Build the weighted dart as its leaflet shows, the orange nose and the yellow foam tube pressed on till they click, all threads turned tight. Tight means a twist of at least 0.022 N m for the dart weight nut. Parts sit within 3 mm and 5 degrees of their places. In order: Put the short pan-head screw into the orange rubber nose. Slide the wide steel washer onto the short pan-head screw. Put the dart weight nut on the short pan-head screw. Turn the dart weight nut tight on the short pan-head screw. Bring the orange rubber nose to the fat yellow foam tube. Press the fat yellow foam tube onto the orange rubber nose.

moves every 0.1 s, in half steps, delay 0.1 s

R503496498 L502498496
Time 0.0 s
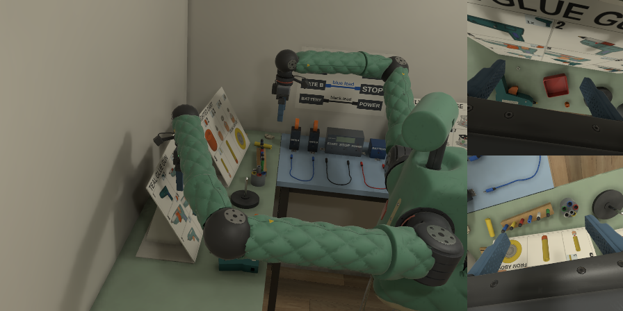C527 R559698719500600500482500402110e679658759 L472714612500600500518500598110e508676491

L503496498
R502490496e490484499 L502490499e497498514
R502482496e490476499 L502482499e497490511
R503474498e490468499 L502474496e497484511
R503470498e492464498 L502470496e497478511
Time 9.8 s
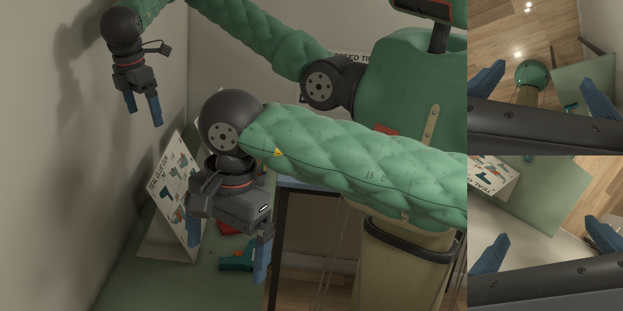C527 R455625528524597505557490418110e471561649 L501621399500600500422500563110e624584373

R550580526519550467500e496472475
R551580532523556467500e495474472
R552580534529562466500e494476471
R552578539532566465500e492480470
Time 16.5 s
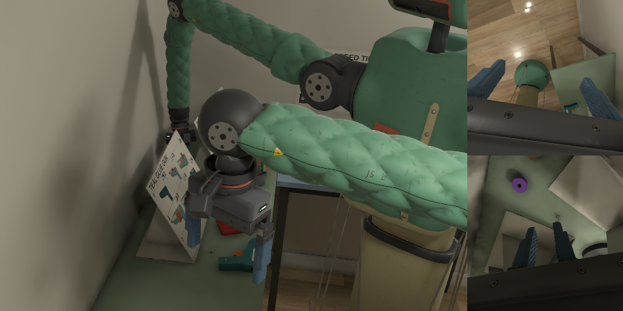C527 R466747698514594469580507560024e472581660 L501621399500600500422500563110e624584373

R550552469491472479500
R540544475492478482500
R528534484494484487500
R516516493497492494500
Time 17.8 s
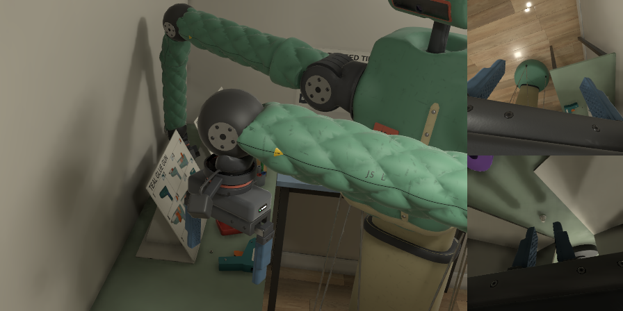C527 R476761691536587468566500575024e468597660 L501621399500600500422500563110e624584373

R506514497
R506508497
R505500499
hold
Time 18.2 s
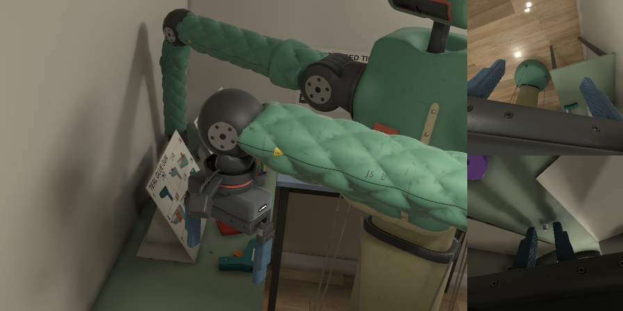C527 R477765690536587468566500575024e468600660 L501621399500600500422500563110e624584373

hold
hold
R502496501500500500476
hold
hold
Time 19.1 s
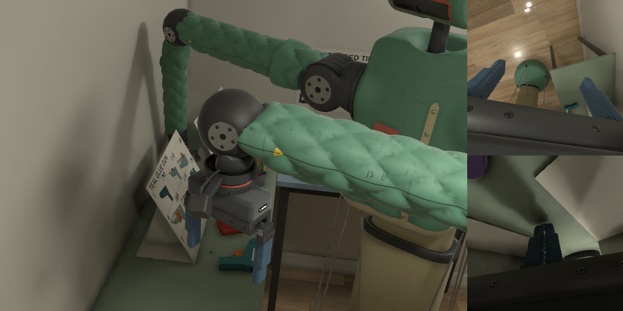C527 R477765690536587468566500575003e468600660 L501621399500600500422500563110e624584373

R503474499
R501450503501500503500
R488436509502508508500
R475432516503516511500
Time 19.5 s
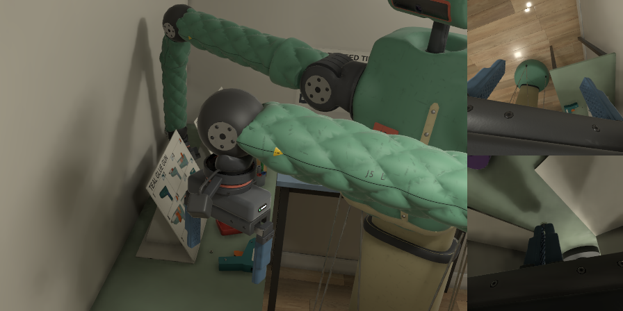C527 R477760690536588468566500575003e468595660 L501621399500600500422500563110e624584373

R461436524506522517500
R451440529508528523500
R443442534508530526500
R445442535508526526500
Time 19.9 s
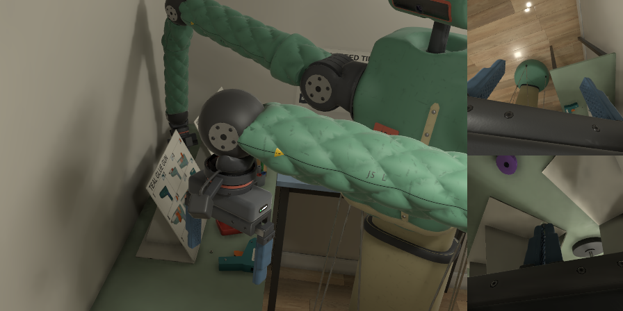C527 R468746694520593468577506563003e471582659 L501621399500600500422500563110e624584373

R454440531509518524500
R463436527509512521500
R475434523508506518500
R488434516510500515500
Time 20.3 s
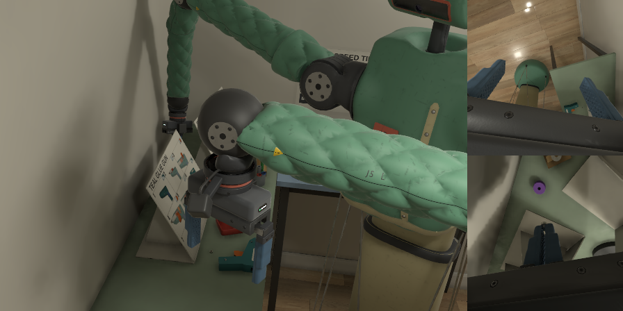C527 R457734701499596473584516552003e476569660 L501621399500600500422500563110e624584373

R497432510511498509500
R505430503510498503500
R516428493510498499500
R526424483509498496500
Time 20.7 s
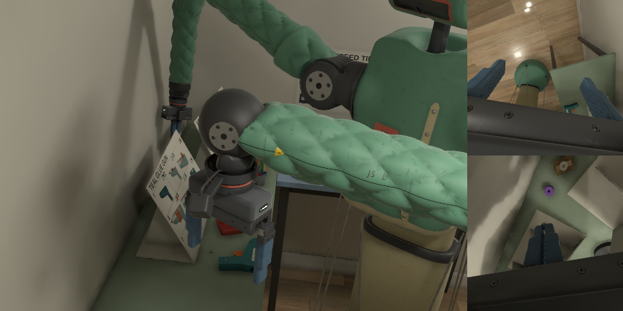C527 R456720703492598480582518554003e481555658 L501621399500600500422500563110e624584373

R540426467505500491500
R553432456503500488500
R561446450503504488500
R569462445501510487500e484464443
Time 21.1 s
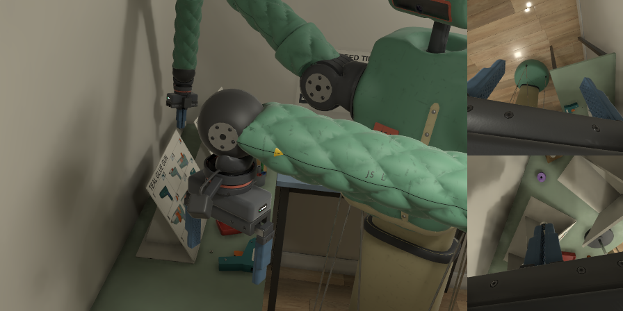C527 R464705697497599485583510555003e484539648 L501621399500600500422500563110e624584373

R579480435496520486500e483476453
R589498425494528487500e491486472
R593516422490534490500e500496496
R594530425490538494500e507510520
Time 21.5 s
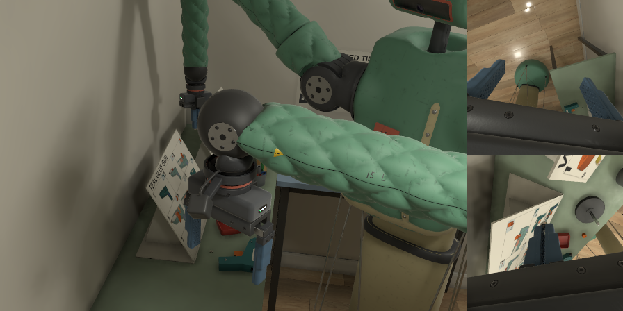C527 R480700683504599484591503542003e484531640 L501621399500600500422500563110e624584373

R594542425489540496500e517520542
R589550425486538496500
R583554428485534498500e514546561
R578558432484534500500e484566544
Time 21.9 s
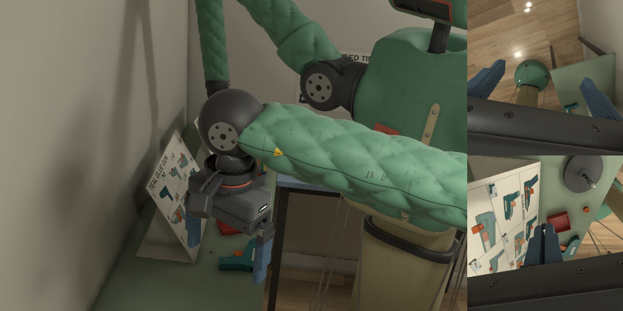C527 R499709666502597474599502515003e490535650 L501621399500600500422500563110e624584373

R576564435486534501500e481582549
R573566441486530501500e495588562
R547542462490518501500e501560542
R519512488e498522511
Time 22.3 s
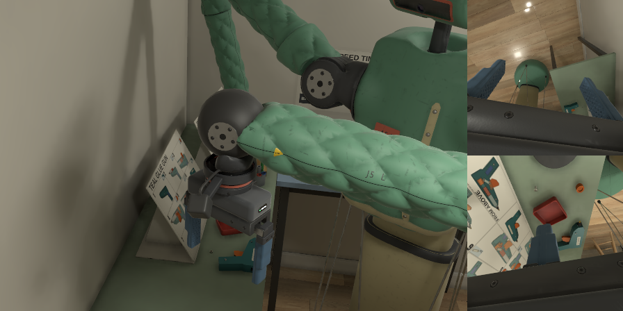C527 R515723652494593464599503490000e489551663 L500621399500600500422500563110e624584373

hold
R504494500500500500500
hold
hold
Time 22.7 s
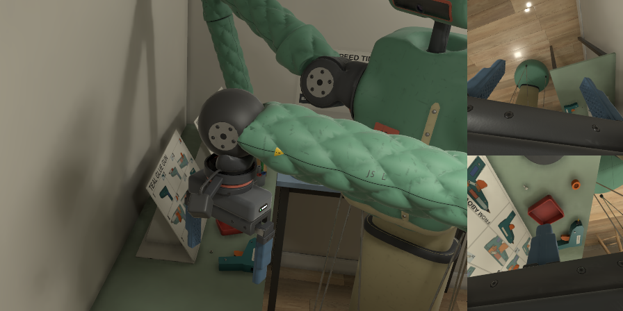C527 R517725650493592462599503487000e489553665 L501621399500600500422500563110e624584373

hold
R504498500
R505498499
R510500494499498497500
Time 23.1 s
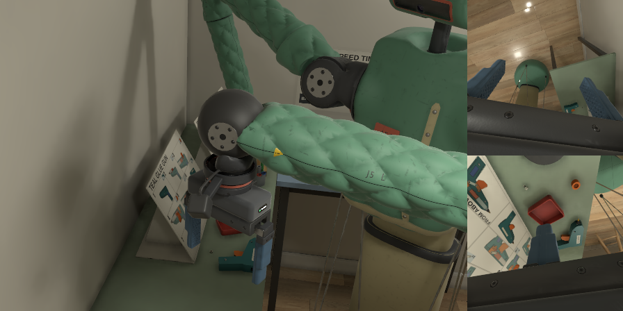C527 R517725650493592462599502487000e489553665 L501621399500600500422500563110e624584373

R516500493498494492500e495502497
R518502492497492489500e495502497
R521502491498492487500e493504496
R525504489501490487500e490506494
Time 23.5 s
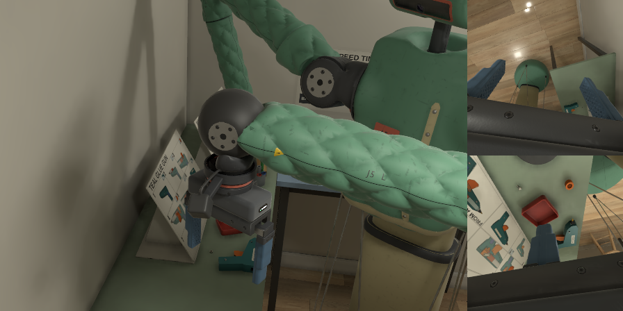C527 R520725649499592461600498490000e489554665 L501621399500600500422500563110e624584373

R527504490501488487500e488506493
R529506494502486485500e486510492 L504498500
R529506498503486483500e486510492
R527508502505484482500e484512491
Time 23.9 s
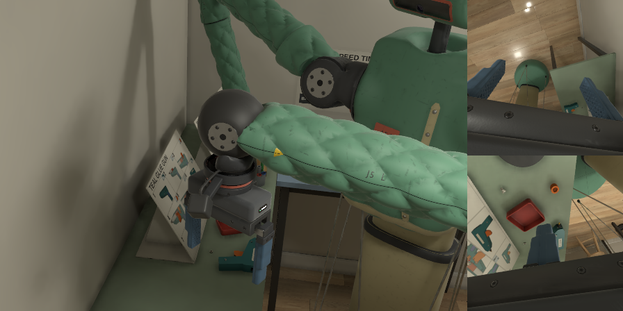C527 R525727647512592462599487499000e487555664 L501621399500600500422500563110e624584373

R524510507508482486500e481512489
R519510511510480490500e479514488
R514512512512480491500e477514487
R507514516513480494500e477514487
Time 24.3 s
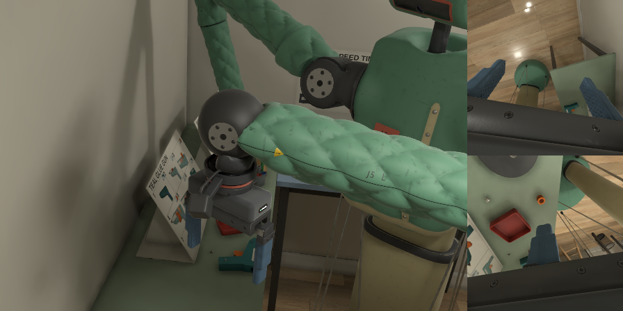C527 R529729648526592470597476511000e486557664 L501621399500600500422500563110e624584373

R501516519515482497500e477516484
R492516518515482502500e477514484
R484518516513482505500e477516484
R476518514513482510500e477516484
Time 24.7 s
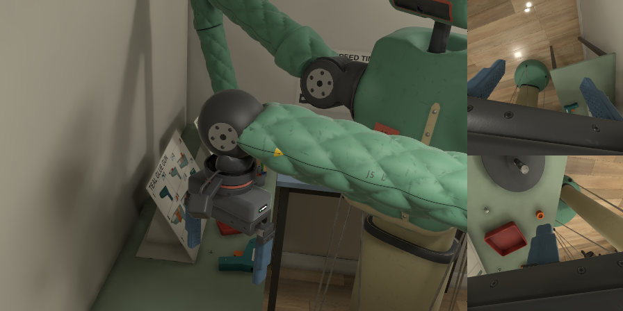C527 R528733652532593484594472521000e483560663 L501621399500600500422500563110e624584373

R471518511512484511500e477516484
R466518506508486514500e478514485
R464518502506488517500e480514486
R458516497505488519500e480514486
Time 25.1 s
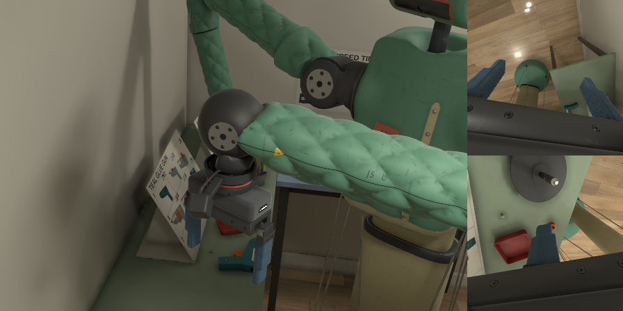C527 R522738654526596495592477530000e481562662 L501621399500600500422500563110e624584373

R459512490502490517500e480512486
R463512488499492518500e482512487
R466510487497492517500e484512488
R470506488498494515500e487508490
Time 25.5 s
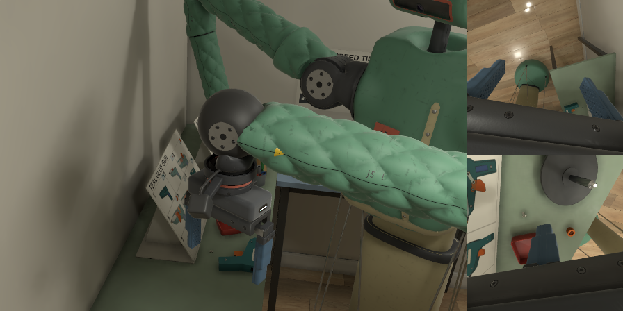C527 R512741652513599498592489537000e479564661 L501621399500600500422500563110e624584373

R475504488497496512500e489506491
R484502488497496510500e489508491
R487500490498498508500
R492500493
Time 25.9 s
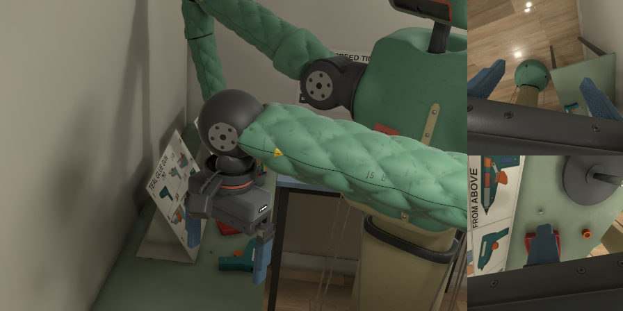C527 R506743649504600496591498541000e478566660 L501621399500600500422500563110e624584373

R498500499499498502500
R502498501
hold
hold
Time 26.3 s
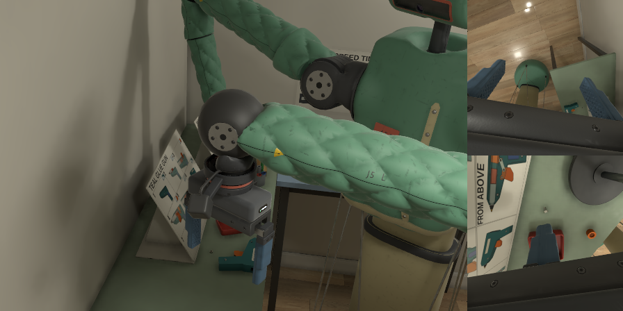C527 R505743648502600495591500542000e477566660 L501621399500600500422500563110e624584373

hold
hold
hold
R505498503
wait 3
R502518501496502500524
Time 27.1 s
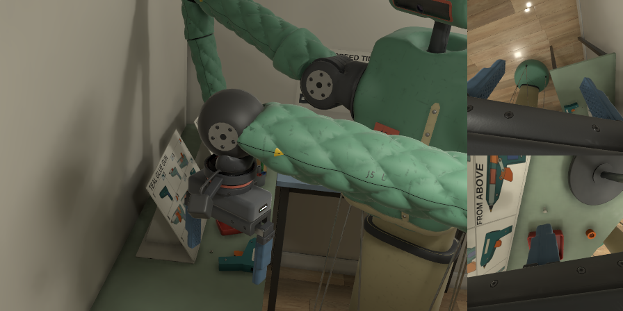C527 R505743648502600495591500542000e478566661 L501621399500600500422500563110e624584373

R502544501494502499500
R503560502490502497500
R504568500489502496500
R502566501490502497500e493572517
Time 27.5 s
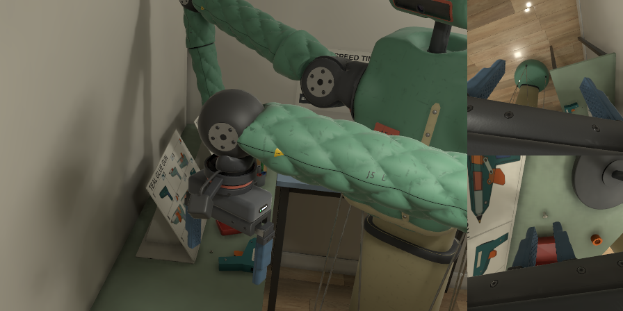C527 R505754648504599490591500540024e479574666 L501621399500600500422500563110e624584373

R503556502491502495500e489562507
R504540500e487548499
R504528498e483536493
R504512500499500502500e488520493
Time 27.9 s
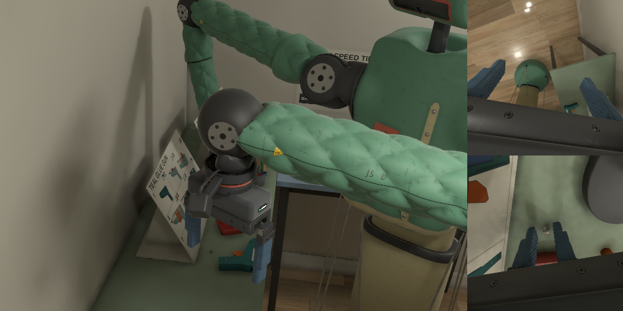C527 R505765648507599484592500540024e478587669 L501621399500600500422500563110e624584373

hold
R502498501
hold
hold
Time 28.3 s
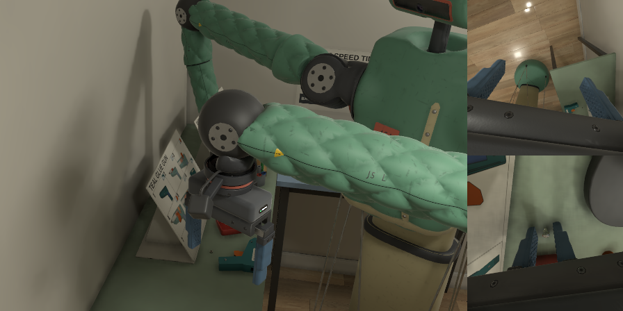C527 R505766648506598484592500540024e477590669 L501621399500600500422500563110e624584373

hold
R502500501500500500476
hold
hold
hold
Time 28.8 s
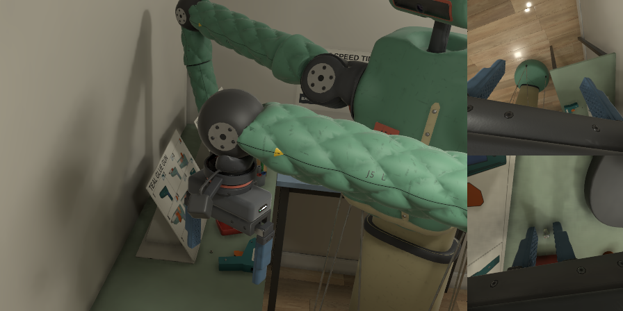C527 R505767648507598484592500540017e477590669 L501621399500600500422500563110e624584373

hold
hold
R503496502499498502500
R501480503499490509500
R498466503501482519500
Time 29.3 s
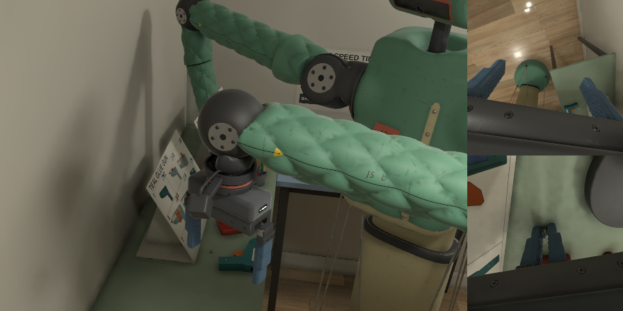C527 R505766648505598484591502541010e477590669 L501621399500600500422500563110e624584373

R496464502502468536500
R495470497503456550500
R492476493508452558500
R493482489514452561500
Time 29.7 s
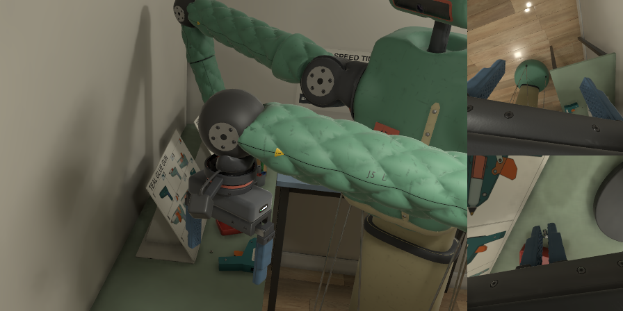C527 R503759648481597484573524563010e476587666 L501621399500600500422500563110e624584373

R495492488520454562500
R495502488525458561500
R496508491531458562500
R494512494535462559500
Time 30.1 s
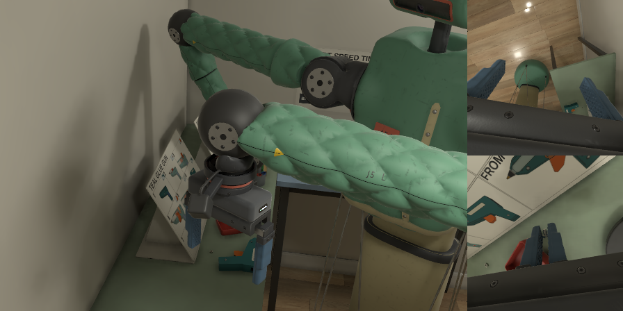C527 R502758645446583486533536587010e471601664 L501621399500600500422500563110e624584373

R495512497540466560500
R495512497542470559500
R498512499541476549500
R500512500535482539500
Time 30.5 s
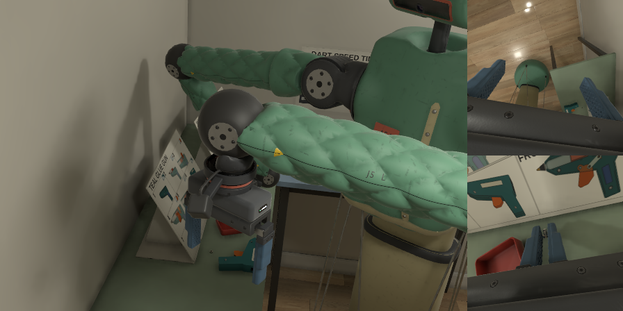C527 R500761644419558490498515599010e469628660 L501621399500600500422500563110e624584373

R501508498522490522500
hold
hold
hold
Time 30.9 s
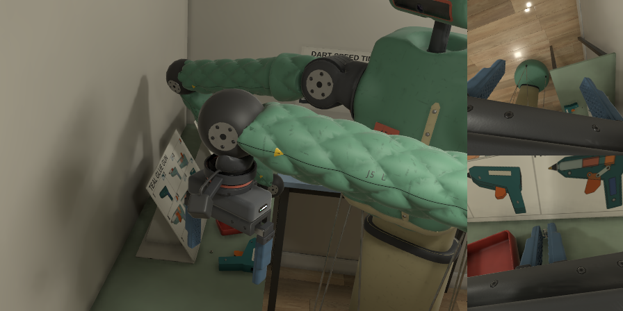C527 R500763644412547491490500600010e470640658 L501621399500600500422500563110e624584373

hold
R502504501
R502508501e496510491
R502508501
R500506500499500502510
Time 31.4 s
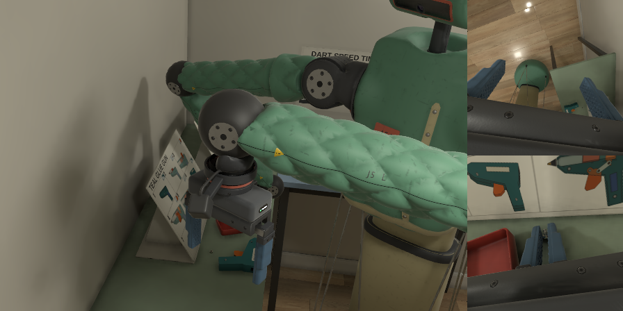C527 R500764644412547491490501600010e470642657 L501621399500600500422500563110e624584373

hold
hold
hold
hold
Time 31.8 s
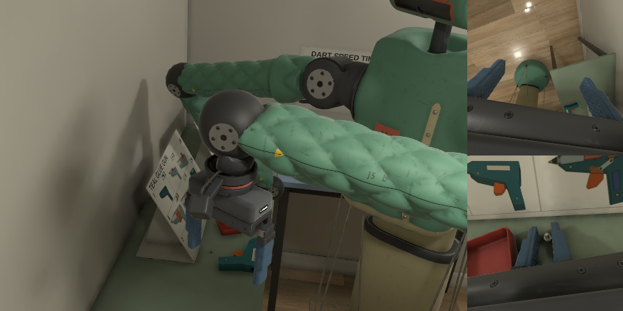C527 R500765644412546491490501599019e470643657 L501621399500600500422500563110e624584373

hold
hold
hold
R502494504502500489506
R502486504504496477500
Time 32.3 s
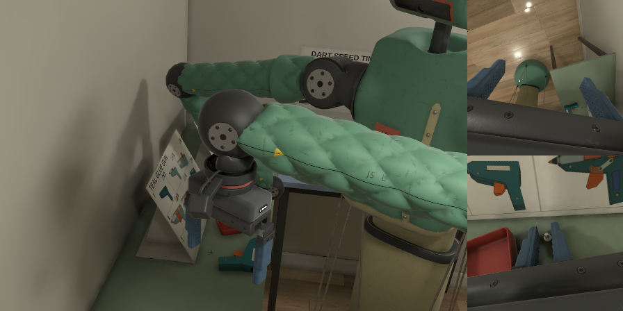C527 R500765644412546491490501599018e470643657 L501621399500600500422500563110e624584373

R502484501506488462500
R505488499509480448500
R510490499512472442500
R510492499514468439500
